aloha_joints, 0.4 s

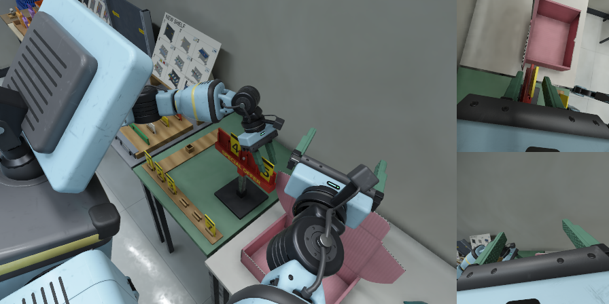R joints 23 118 12 121 55 -7 -104, 513 -305 610, 89 44 -7, 43 -89 -13, 110. L joints 98 7 -69 59 -92 76 -35, 606 -48 277, 6 -51 -86, -99 -12 0, 38. Torso joints 470. Base. Camera 157 -479 974, 40 56 -73, 82 -57 1
[1.712, 0.120, -1.197, 1.028, -1.602, 1.333, -0.613, 0.35, 0.400, 2.068, 0.205, 2.119, 0.956, -0.122, -1.818, 1.00, 0.470, 0.000, 0.000, 0.000]

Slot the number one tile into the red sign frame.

[1.722, 0.119, -1.194, 1.029, -1.597, 1.341, -0.609, 0.35, 0.401, 2.068, 0.205, 2.119, 0.956, -0.122, -1.818, 1.00, 0.470, 0.000, 0.000, 0.000]
